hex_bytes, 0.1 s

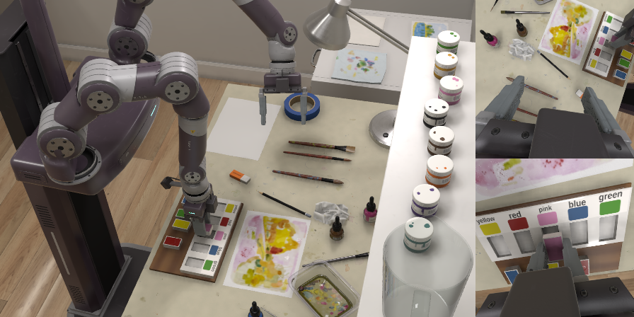R -193 1429 1177, 0 100 0, -27 0 -96, 27. L 33 1249 1377, -3 85 -53, -100 1 7, 94. Base. Camera 1484, -5 71 70, 100 7 0

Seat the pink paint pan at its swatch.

80080082F800800800CBB800800800800800800000800800800
